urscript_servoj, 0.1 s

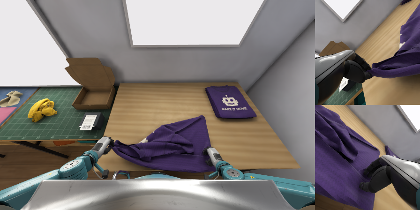R joints 10 63 -79 118 -30 -61 107, 250 -284 20, 7 -1 -100, 99 -11 7, 28, tips 15 25 124, 21 68 126, 4 69 125. L joints -15 61 -42 132 -24 -54 78, 285 251 100, 17 -1 -99, -98 8 -17, 0, tips 11 -43 123, 21 -55 125, 5 -57 125. Torso joints 399. Base. Head 0 52. Camera 115 0 689, 62 0 -79, 0 -100 0
servoj([0.1692, 1.1028, -1.3873, 2.0670, -0.5210, -1.0593, 1.8688]) # right
rq_move(181) # right
set_thumb([0.015, 0.025, 0.124]) # right
set_index([0.021, 0.068, 0.126]) # right
set_middle([0.004, 0.069, 0.125]) # right
servoj([-0.2667, 1.0651, -0.7377, 2.3085, -0.4163, -0.9408, 1.3627]) # left
rq_move(255) # left
set_thumb([0.011, -0.043, 0.123]) # left
set_index([0.021, -0.055, 0.125]) # left
set_middle([0.005, -0.057, 0.125]) # left
set_torso([0.399])
set_base([0.000, 0.000, 0.0000])
set_head([-0.0003, 0.9077])

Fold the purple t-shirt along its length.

servoj([0.1531, 1.0964, -1.3882, 2.0584, -0.5658, -1.0660, 1.8939]) # right
rq_move(196) # right
set_thumb([0.016, 0.030, 0.123]) # right
set_index([0.021, 0.064, 0.125]) # right
set_middle([0.004, 0.067, 0.125]) # right
servoj([-0.2665, 1.0649, -0.7376, 2.3091, -0.4159, -0.9422, 1.3624]) # left
set_thumb([0.020, -0.078, 0.102]) # left
set_index([0.019, -0.031, 0.112]) # left
set_middle([0.005, -0.044, 0.118]) # left
